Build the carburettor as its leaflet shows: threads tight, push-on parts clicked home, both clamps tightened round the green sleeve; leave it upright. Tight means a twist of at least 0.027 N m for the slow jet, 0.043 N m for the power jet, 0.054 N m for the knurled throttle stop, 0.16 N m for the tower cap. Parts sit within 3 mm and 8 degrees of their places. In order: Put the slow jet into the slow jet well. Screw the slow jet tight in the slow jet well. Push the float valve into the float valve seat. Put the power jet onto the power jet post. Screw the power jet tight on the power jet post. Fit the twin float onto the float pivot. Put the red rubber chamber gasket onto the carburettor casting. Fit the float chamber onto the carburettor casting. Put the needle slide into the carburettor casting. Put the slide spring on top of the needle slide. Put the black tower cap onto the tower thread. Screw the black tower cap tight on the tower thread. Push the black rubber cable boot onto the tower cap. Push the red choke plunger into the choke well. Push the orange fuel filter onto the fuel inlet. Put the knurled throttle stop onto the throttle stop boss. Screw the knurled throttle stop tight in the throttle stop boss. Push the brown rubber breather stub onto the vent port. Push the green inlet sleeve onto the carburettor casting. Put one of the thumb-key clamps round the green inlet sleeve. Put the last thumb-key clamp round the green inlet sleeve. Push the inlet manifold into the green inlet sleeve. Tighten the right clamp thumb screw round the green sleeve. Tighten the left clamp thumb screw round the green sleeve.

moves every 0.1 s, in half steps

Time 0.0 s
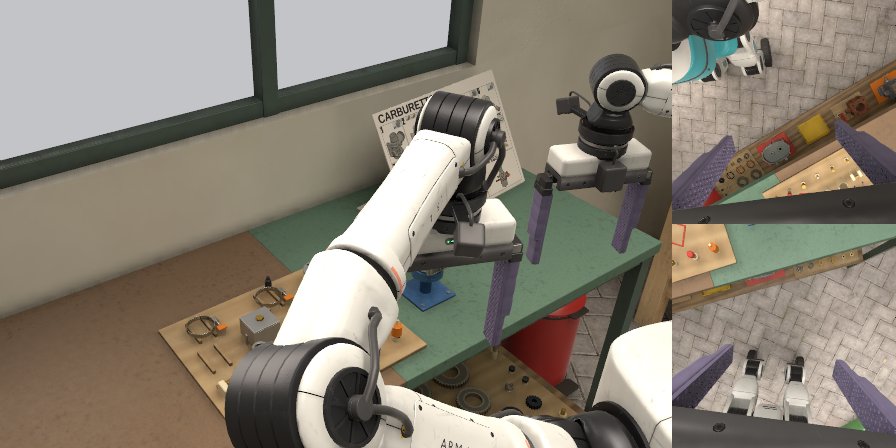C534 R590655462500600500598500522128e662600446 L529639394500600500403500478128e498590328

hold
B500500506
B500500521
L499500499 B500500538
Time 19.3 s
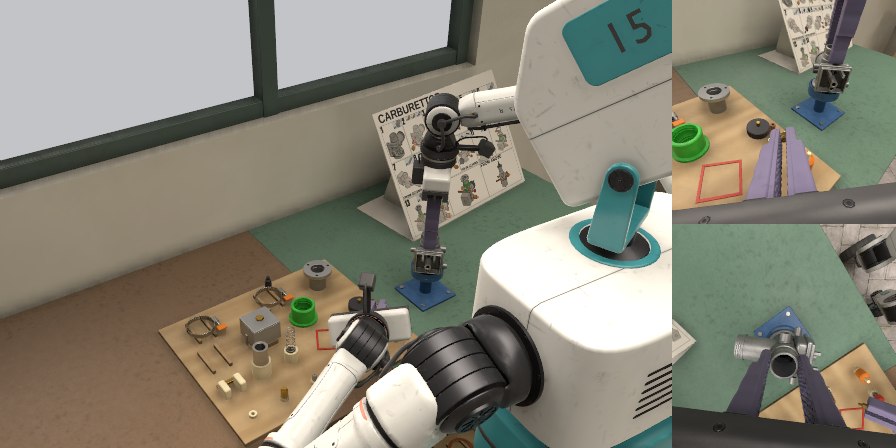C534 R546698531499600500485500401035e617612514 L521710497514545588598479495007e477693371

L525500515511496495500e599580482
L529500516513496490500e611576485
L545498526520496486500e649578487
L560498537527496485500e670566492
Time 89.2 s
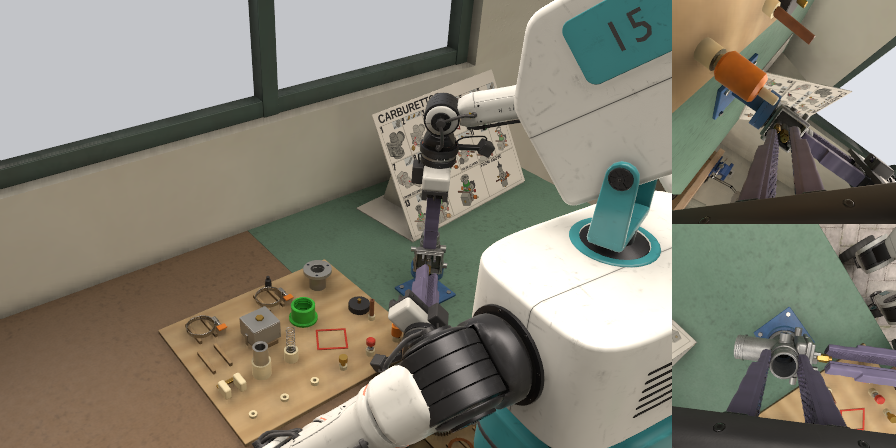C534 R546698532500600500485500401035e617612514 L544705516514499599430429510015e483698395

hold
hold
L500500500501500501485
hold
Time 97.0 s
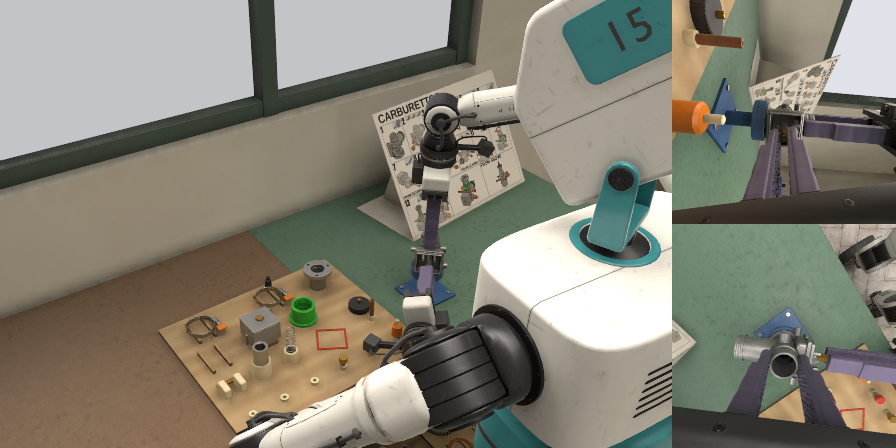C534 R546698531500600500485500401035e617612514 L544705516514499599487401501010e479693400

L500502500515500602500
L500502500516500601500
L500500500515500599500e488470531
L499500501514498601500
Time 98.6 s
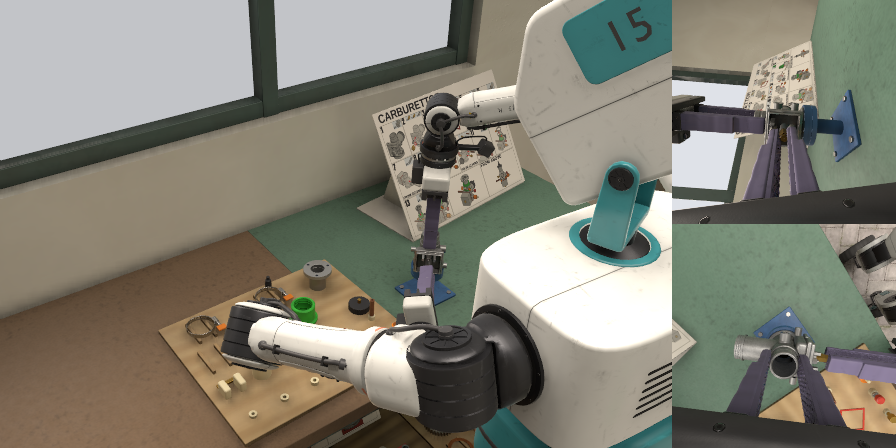C534 R546698532500600500485500401035e617612514 L544705516515499599522597497010e475665428

L500500500513500582500
L500500500509500561510
L500500500504500533505
hold
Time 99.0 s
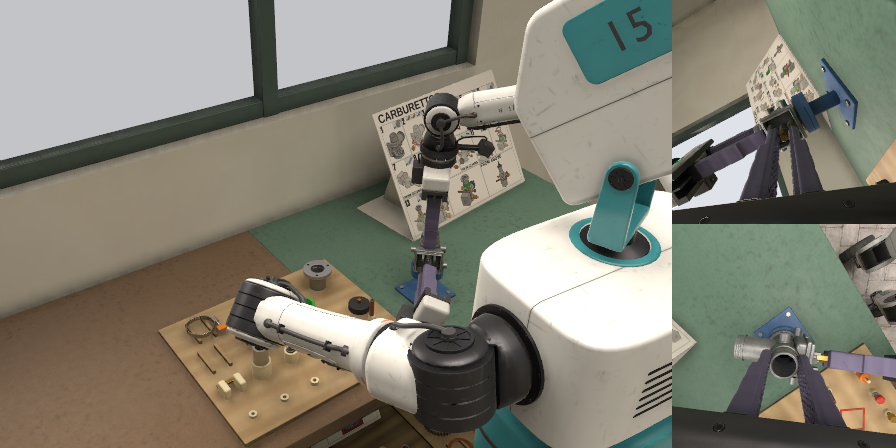C534 R546698532500600500485500401035e617612514 L544705516515500599467594505020e476661433

L501500501
hold
hold
hold
hold
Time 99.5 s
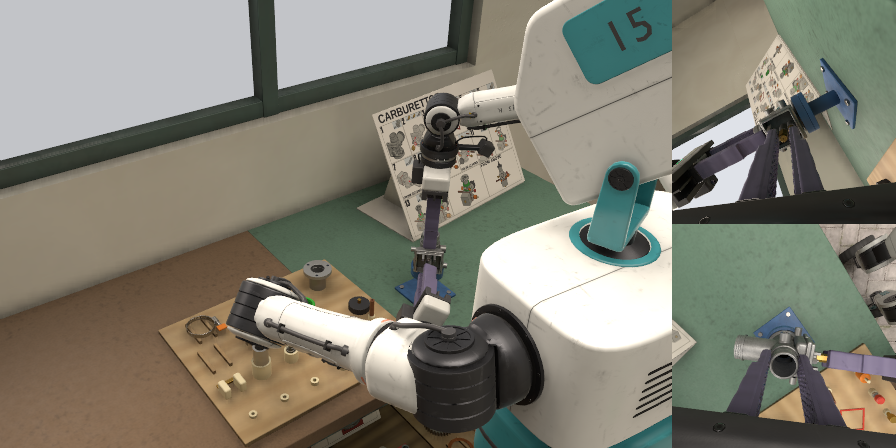C534 R546698532500600500485500401035e617612514 L544705516515500599466594505015e476661433

L500500500498500477500e499506496
L500500500494500450500
L499500499489500425500
L501500499486500408500
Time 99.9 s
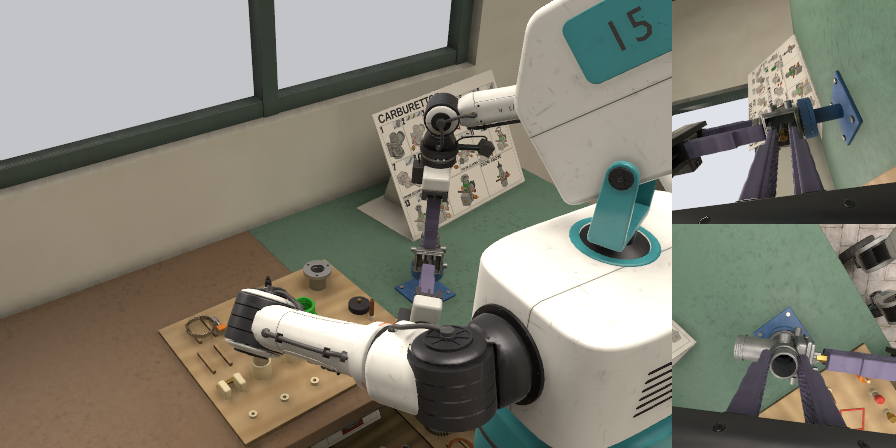C534 R546698532500600500485500401035e617612514 L544705516514499599501600500015e475664429

L501500499485500401500e491534467
L500500500485500398500
L500498500486502399500
L499500499486502399500e495532466
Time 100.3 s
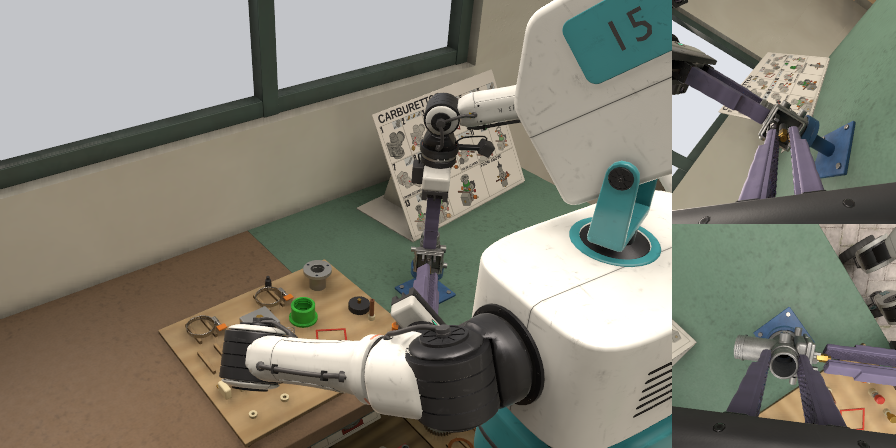C534 R546698532500600500485500401035e617612514 L544705516514500599563577491015e473672422

L499500499485500398500
L501500499486500399500
L500500500486500399500e502530470
L500500500486500399500
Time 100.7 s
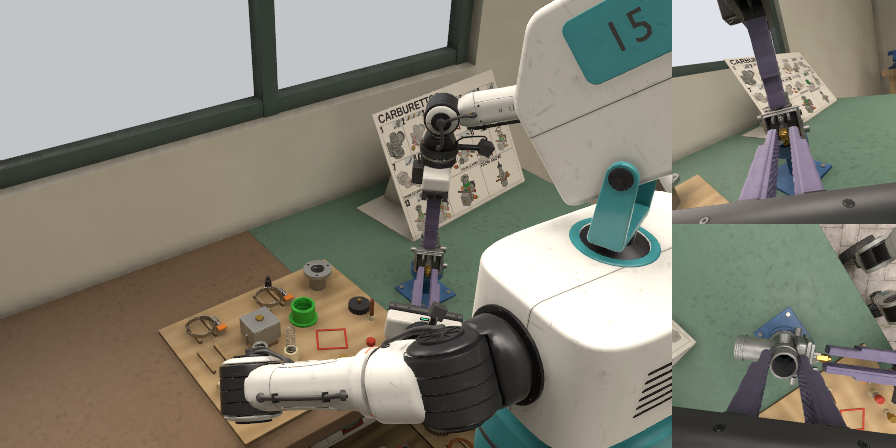C534 R546698531500600500485500401035e617612514 L544706516514499599599500486015e473679415

L500498500486502399500
L500500500484502399500
L500500500484500399500e508524473
L501500499486500399500
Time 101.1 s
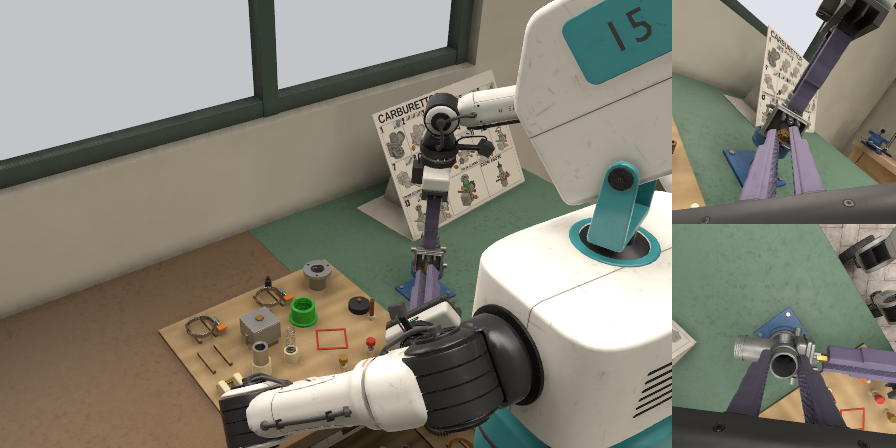C534 R546698532500600500485500401035e617612514 L544705516514500599570429490015e475686408

L501500499486500399500
L499500499485500398500e510526473
L499500499485500398500
L500500500485500401500
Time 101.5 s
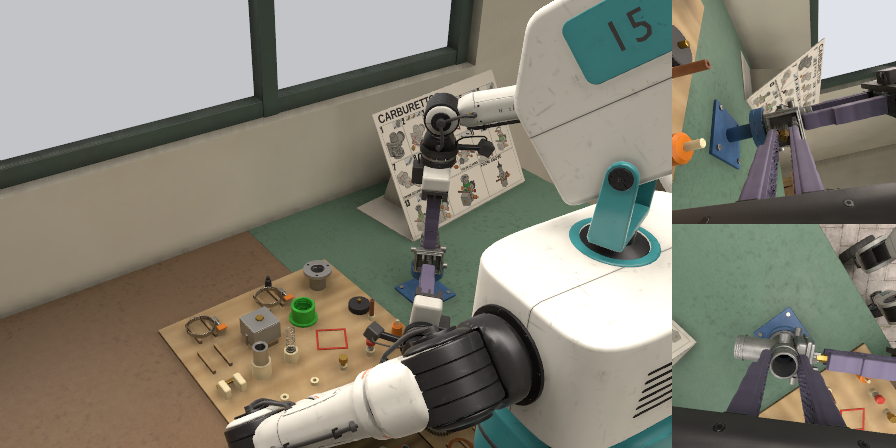C534 R546698532500600500485500401035e617612514 L544705516514499599499400499015e478692402

L501500499485502401500
L501500499486502402500e519526473
L500500500487500418500
L500498500491500439500
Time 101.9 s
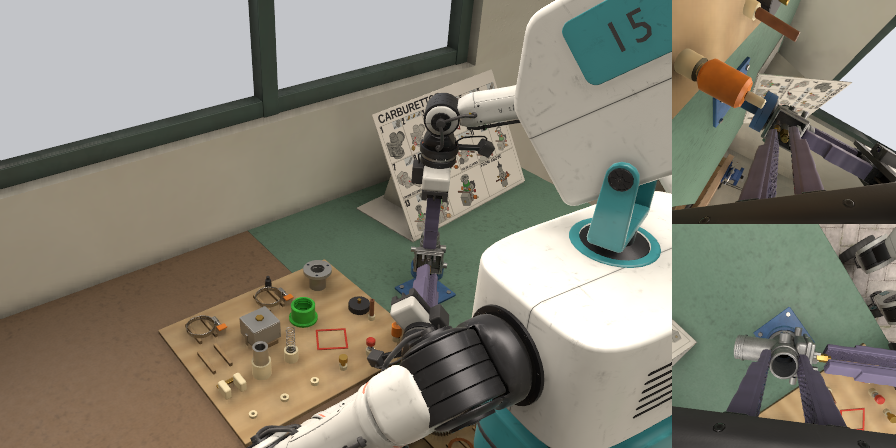C534 R546698532500600500485500401035e617612514 L544706516515499599434425509015e482698396

L500498500496500467500
L500500500499500490500
hold
L500500500500500500485
hold
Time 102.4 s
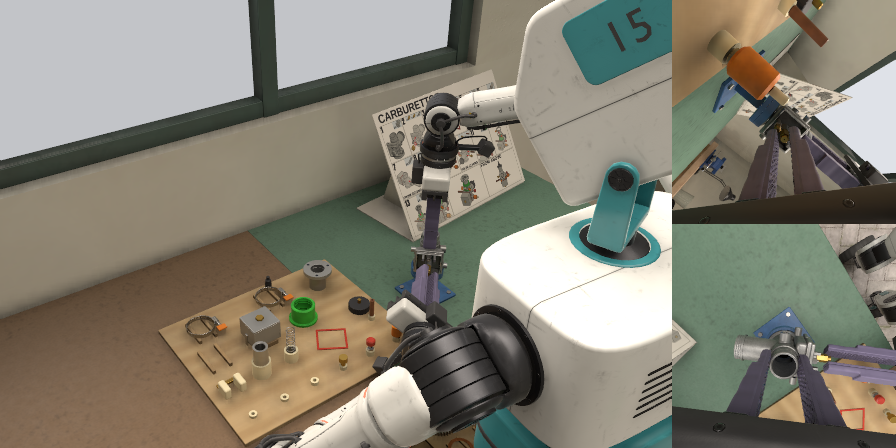C534 R546698532500600500485500401035e617612514 L544705516515499599424436511015e483699394

hold
hold
hold
hold
L501500499500500506500
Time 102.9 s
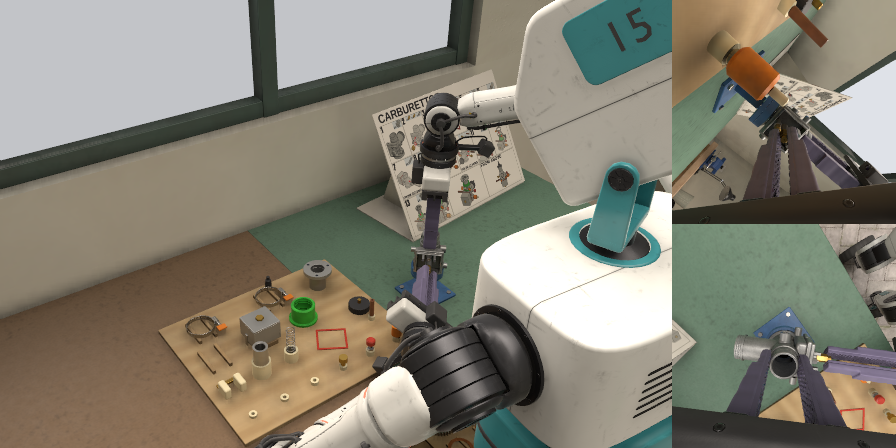C534 R546698531500600500485500401035e617612514 L544705516515499599424436511010e483699394

L501500499504500524500
L500500500508500548500
L500500500510500574500e480474525
L500500500514500592500
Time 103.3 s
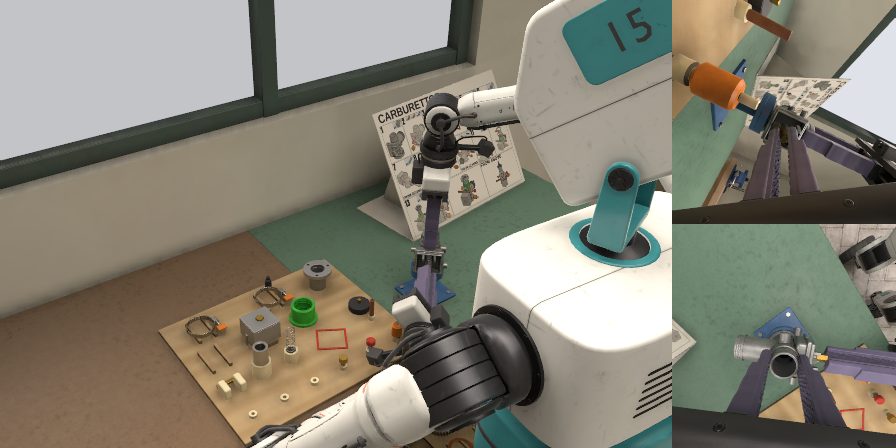C534 R546698531500600500485500401035e617612514 L544705516514500599451413507010e481696398

L500500500515500599500
L501500499516500601500e481472532
L503500500516500601500
L501502501514500601500
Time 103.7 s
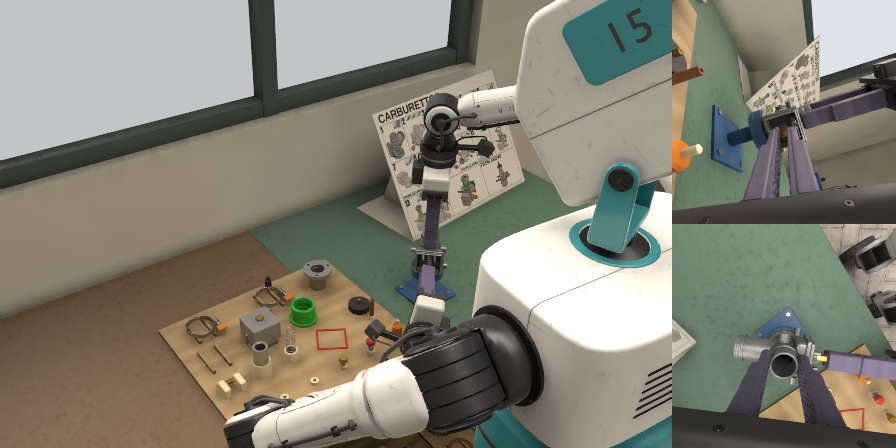C534 R546698531500600500485500401035e617612514 L544705516514499599526403495010e477690404

L501502501514500601500
L500502500515500602500e488468531
L500502500515500602500
L500502500514500601500
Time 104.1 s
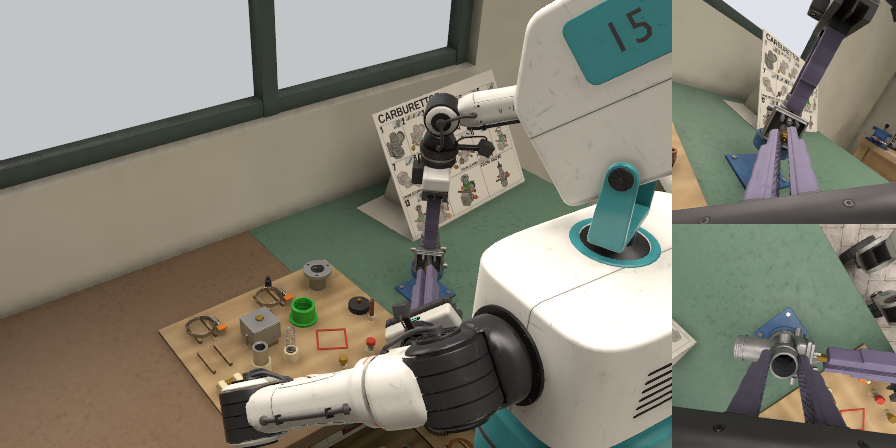C534 R546698531500600500485500401035e617612514 L544705516514499599581442488010e474683411

L500502500514500601500e494468531
L500504500514500601500
L500504500515500599500
L500504500515500599500e501468533
